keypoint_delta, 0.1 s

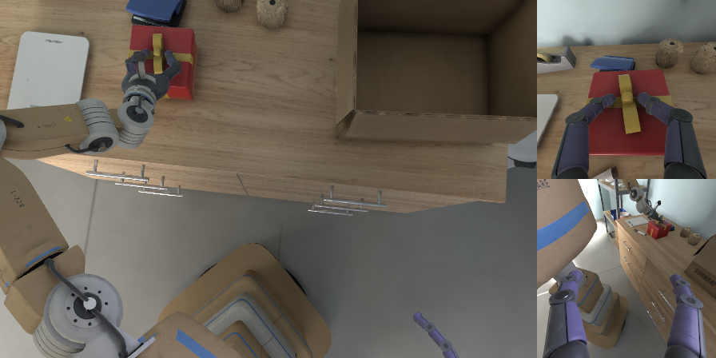R 202 727 -193, -76 46 46, 54 4 84, 126, tips 0 -74 146, 0 74 147. L -247 940 395, 3 57 82, 100 2 -6, 32, tips 0 24 146, 0 -24 147. Camera 1877, 0 99 13, 100 0 0

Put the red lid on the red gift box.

R500500500500500500500500500 L491502499500502501491500500t500500500i500500500
